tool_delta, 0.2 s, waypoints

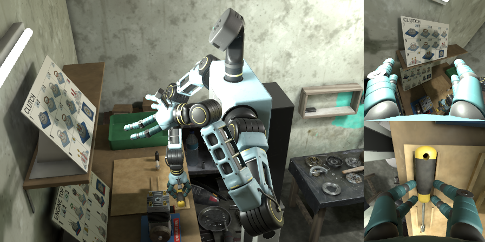R -51 1275 1321, 5 100 3, -99 5 -14, 30, tips 19 -23 129, 19 24 130, -19 21 131, -19 -21 131. L -136 610 954, -82 32 47, 41 -23 88, 112, tips 19 66 131, 19 -66 131, -19 -66 131, -19 66 131. Base. Camera 1305, -2 55 83, 100 3 0

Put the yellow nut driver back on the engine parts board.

R500499499500500500517t500492501i500509501m500509500r500490499 L500501501500500500500 B500500500
